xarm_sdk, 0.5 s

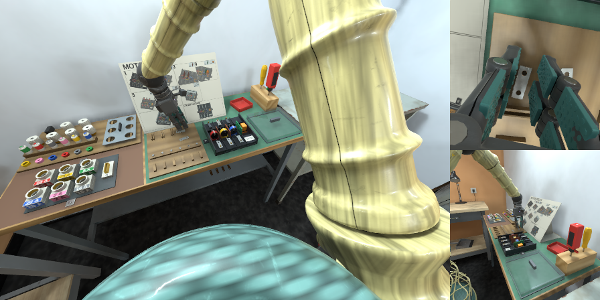R 714 57 50, 1 -24 -97, -100 -3 0, 22. Camera 127 -17 482, 66 -15 -74, -22 -98 0
arm.set_servo_cartesian([713.5, 56.5, 49.6, -179.7, -14.2, -88.6])
arm.set_gripper_position(165)

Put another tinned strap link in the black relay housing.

arm.set_servo_cartesian([712.2, 51.3, 34.0, -179.5, -13.6, -89.1])
